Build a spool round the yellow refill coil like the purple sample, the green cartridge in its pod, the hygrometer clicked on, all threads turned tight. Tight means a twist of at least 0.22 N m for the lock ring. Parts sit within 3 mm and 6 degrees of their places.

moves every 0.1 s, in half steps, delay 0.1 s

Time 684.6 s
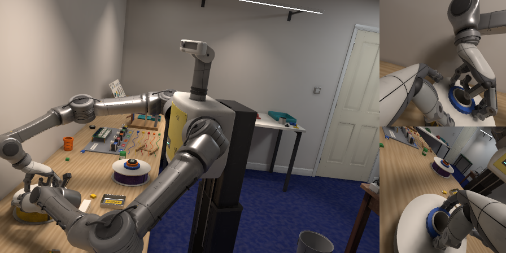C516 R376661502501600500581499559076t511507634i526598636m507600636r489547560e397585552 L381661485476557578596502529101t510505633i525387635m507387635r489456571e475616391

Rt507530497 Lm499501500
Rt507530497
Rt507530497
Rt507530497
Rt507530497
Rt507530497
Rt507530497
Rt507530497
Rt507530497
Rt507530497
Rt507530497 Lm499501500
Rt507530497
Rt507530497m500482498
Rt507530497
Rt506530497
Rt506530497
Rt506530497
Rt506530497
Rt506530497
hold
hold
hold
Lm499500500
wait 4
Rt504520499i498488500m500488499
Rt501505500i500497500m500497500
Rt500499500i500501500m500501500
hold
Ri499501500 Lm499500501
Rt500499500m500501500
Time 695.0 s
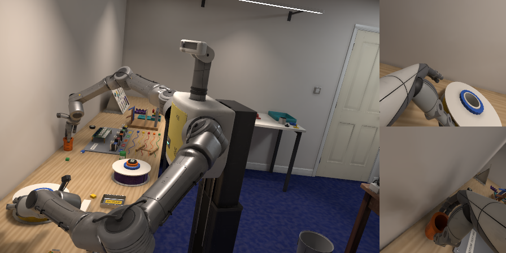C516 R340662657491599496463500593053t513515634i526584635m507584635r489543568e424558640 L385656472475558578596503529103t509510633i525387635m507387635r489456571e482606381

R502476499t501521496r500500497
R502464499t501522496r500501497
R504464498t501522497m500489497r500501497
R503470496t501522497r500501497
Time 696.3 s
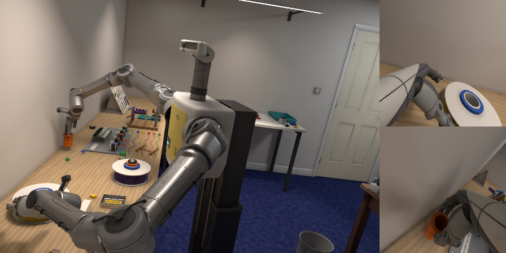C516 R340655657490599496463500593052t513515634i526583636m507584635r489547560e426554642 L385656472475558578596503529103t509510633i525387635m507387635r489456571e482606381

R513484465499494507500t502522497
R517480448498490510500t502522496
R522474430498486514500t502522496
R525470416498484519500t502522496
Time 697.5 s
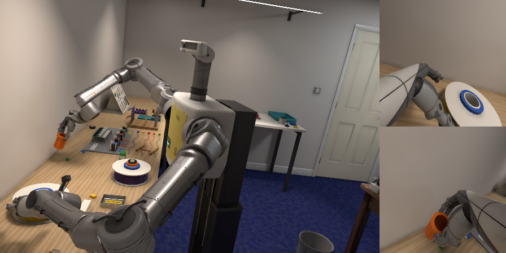C516 R351640611461591487439485578052t513515634i526583636m507584635r489547560e434545646 L385656472475558578596503529103t509510633i525387635m507387635r489456571e482606381

R528490394500480504500t502521497e456498463
R527494392499480503500t502521497e452500459
R528498394498478501500t502521497
R527498392500478500500t502522497i498490498
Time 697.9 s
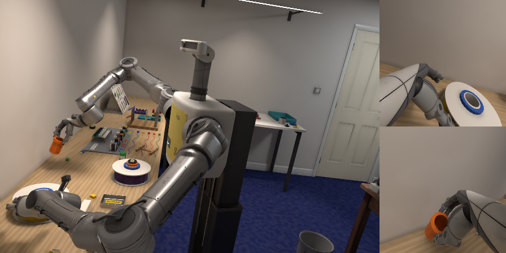C516 R357638586459589481428481567052t513515634i526583636m507584635r489547560e426545640 L385656471475558578596503529103t509510633i525387635m507387635r489456571e482606381

R528498394501480497500t502522497
R527498392501480497500t503522497e448502436
R525498393503478496500t503522497e449498433
R525496393506478493500t503522497e451498428
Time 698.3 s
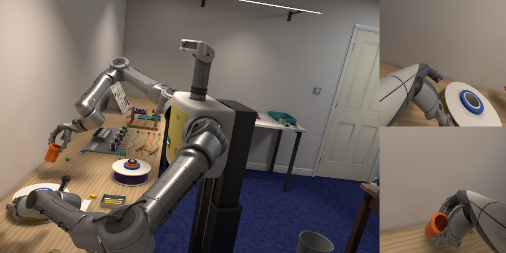C516 R362638563463590475419481555052t513515634i525583635m507584635r489547560e416546629 L385656472475558578596503529103t509510633i525387635m507387635r489456571e482606381

R527496392508480489500t503522497e450496417
R526496391512480488500t503522497e453494409
R523494390513478485500t503522497e460492404
R524494391515478484500t503522497e465490402
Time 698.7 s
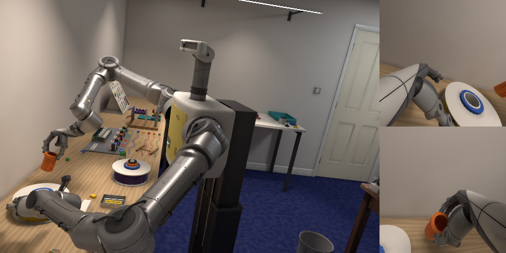C516 R368638540473593476410484541052t513515634i525583635m507584635r489547560e406545611 L385656471475558578596503529103t509510633i525387635m507387635r489456571e482606381

R522496392514480482500t503522497
R523498394514480482500t503522497
R522500406512480483500t503522497
R517502419509482487500t503522497
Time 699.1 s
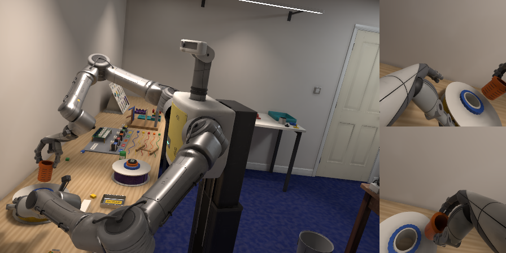C516 R373638517488598484404492526052t513515634i525583635m507584635r489547560e399543591 L385656471475558578596503529103t509510633i525387635m507387635r489456571e482606381

R513506439506486489500t503522497
R510508456503490492500t503522497
R508506474t503522497
R506504489501498497500t503522497
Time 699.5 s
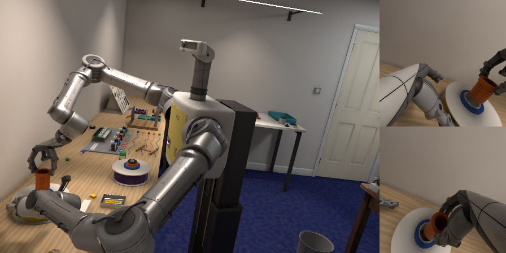C516 R376640503498599489401499515052t513515634i525583635m507584635r489547560e397544579 L385656471475558578596503529103t509510633i525387635m507387635r489456571e482606381

R502502499t503522497
Rt503522497
Rt503522497
Rt503522497
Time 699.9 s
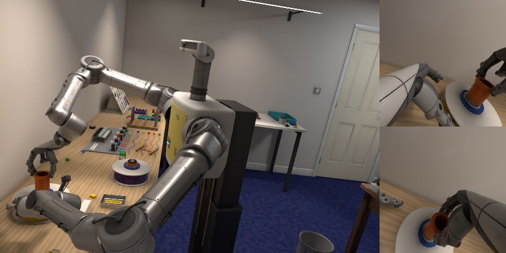C516 R377641501499600490401501514052t513515634i525583635m507584635r489547560e397545577 L385656471475558578596503529103t509510633i525387635m507387635r489456571e482606381

Rt503522497
Rt503522497
R502498504t503522497
R503498505t503522497
Rt503522497
Rt503522497
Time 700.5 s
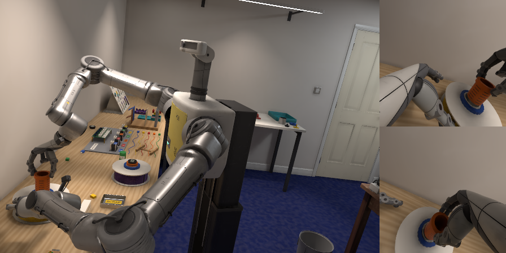C516 R377641502499599490401501514052t513515634i525583635m507584635r489547560e397545578 L385656471475558578596503529103t509510633i525387635m507387635r489456571e482606381

R501498502t503522497
Rt503522497
R501500502t503522497i499490499
R500502500t503522497
R500508500t503522497
R500512500t503522497
R501518502t503522497
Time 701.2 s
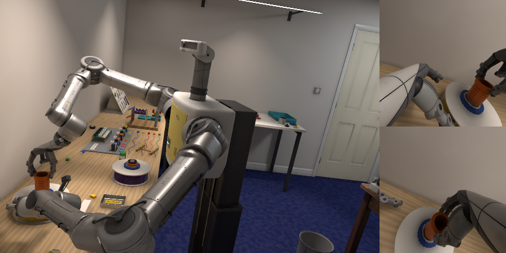C516 R376642502499599490401501514052t513515634i526583636m507584635r489547560e397546577 L385656471475558578596503529103t509510633i525387635m507387635r489456571e482606381

R501524502t503522497
R501534502t503522497
R501544502t503522497
R501546502t503522497e494530483
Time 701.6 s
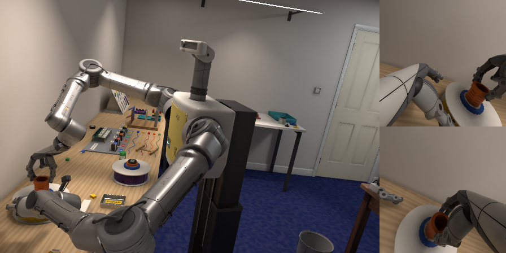C516 R376648502499599490401501514052t513515634i526583636m507584635r489547560e396550576 L385656471475558578596503529103t509510633i525387635m507387635r489456571e482606381

R504544503t503522497
R503534501t503522497
R502522504t503522497
R502510504t503522497
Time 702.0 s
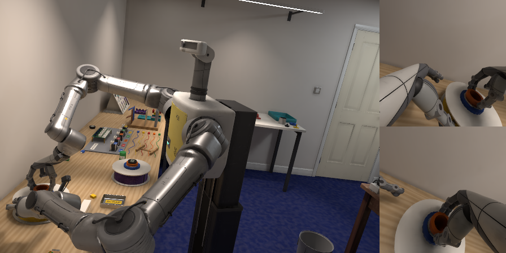C516 R376657502499599490401501514052t513515634i526583636m507584635r489547560e395556573 L385656471475558578596503529103t509510633i525387635m507387635r489456571e482606381

hold
hold
hold
Rt501511499i499495499m500495499
Rt500501500i500500501m500500501
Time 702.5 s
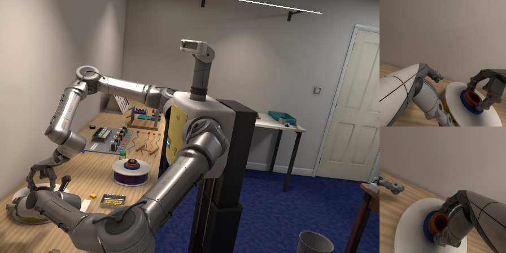C516 R376658502499599490401500514052t513515634i526583636m507583635r489547560e395557573 L385656471475558578596503529103t509510633i525387635m507387635r489456571e482606381

Rt500499500i500501500m500501500
Ri500501500
Rt500500499m500502500
R501500502t500499500i500502500m500502500
Rt499496500i500505500m500507501
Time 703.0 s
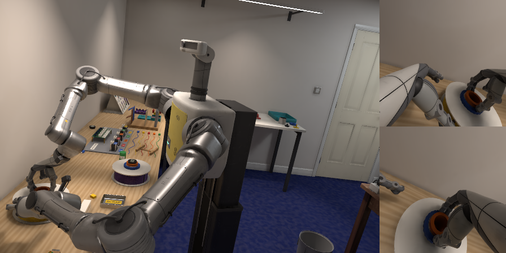C516 R376659502499599490401500514056t512512634i526584636m507584635r489547560e395557573 L385656471475558578596503529103t509510633i525387635m507387635r489456571e482606381

Rt499494500i500509499m500511500r500498505
Rt499497500i500507500m500512501r500497507
Rt500501500m500511501r500497507
R501496502m500502500r500499506 L502498504497498499500
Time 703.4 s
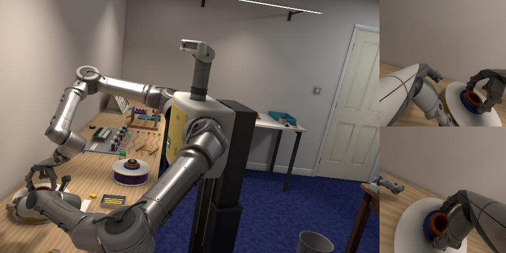C516 R376659502499599490401500514070t511507634i526592635m507593635r489545565e395557573 L385656471475558578596503529103t509510633i525387635m507387635r489456571e482606381

R502490504m500497500 L504494503495494498500
R503486512499502503500 L504490505487490495500
R502484523m500497500r500500501 L505486506480484494500
R500484542498504501500 L503482507472478493500
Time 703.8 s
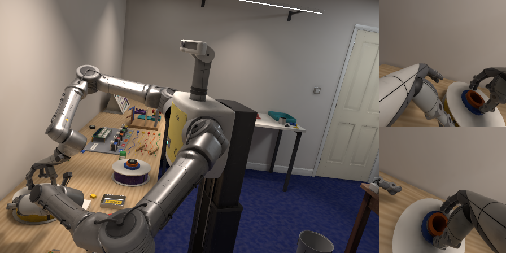C516 R376657503498599490401500515068t512509634i526593636m507594635r489544571e395556574 L385655471473562574594502533103t509510633i525387635m507387635r489456571e483608382

R496486562496508502500 L502480508465472492500
R497490554e505510557 L502480508471474494500
R500496529e502552561
R502498508500502500500e501584555
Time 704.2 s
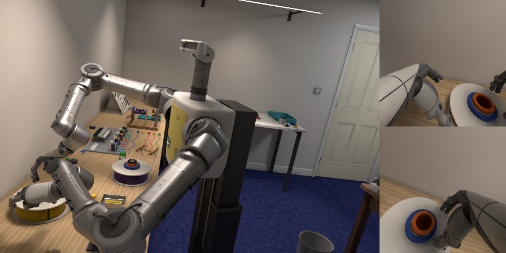C516 R375654513497599488402499518068t512509634i526593636m507593635r489543571e396554584 L385652472464577553587506549103t509510633i525387635m507387635r489456571e478611386

Re505598548
Re510600544 Le498500501
R503498496e516624548
Re521620541
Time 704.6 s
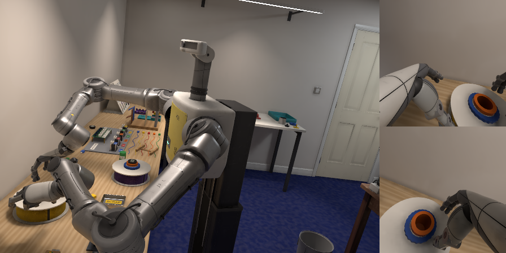C516 R375654513497599489402499519068t512509634i526593636m507593635r489543571e396570594 L385652471464577552587506549103t509510633i525387635m507387635r489456571e477611387

Re523606527
Re529608520
R504500498501500502500e532606512 L503498501
Re537608503
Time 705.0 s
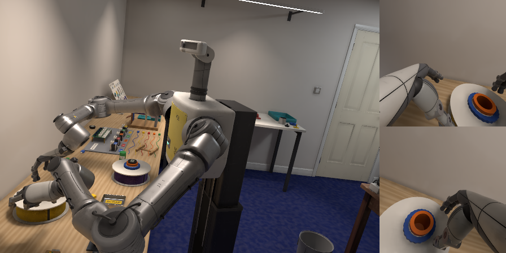C516 R375654514497599488402499519067t512509634i526593636m507593635r489543571e401594601 L385652471464577552587507549103t509510633i525387635m507387635r489456571e477611387

Re541608498
R502500499e546604490
R502500499499500503500e551604483
Re554602475
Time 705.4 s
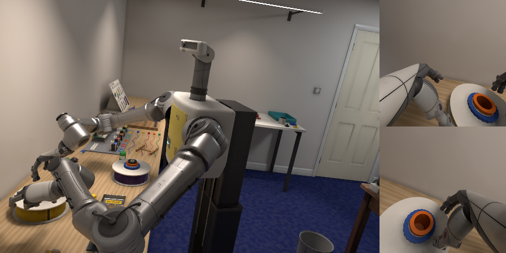C516 R375654514497599488402499519067t512509634i526593636m507593635r489543571e410615601 L385652472464577552587506549103t509510633i525387635m507387635r489456571e477611387

R502500504t500501500m500499500e553590473 L503498501498498501500
R500500538499504503500t501505500i500496500m500495500e533536520 L504492503487486500500
R497502579497510504500e512472578 L503484505475474498500
R495502606495514504500t501505500m500495500e504432613 L502480510471470498500e438496547
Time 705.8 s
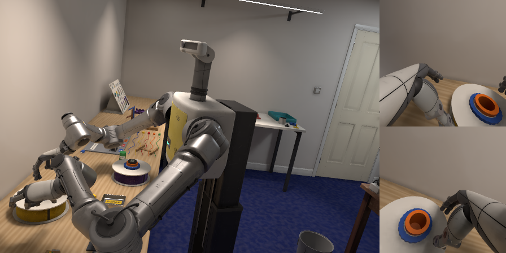C516 R375655519495599488402498521062t512512634i526591636m507590635r489543571e420631600 L385651471462580545583509554103t509510633i525387635m507387635r489456571e475612388

R494502615494514505500i500496500m500497500e509420617 L501482513471472500500e420452542
R497504612494514505500t500502500i500499500e527436609 L503488507478478501500e425434533
R499502611495514504500t500509499i499496499m500496499r500500498e546456598 L503490501486484502500e447446525
R504502607495514503500t500501500i500498500m500499500r500500501e558468590 L504494498e474474515
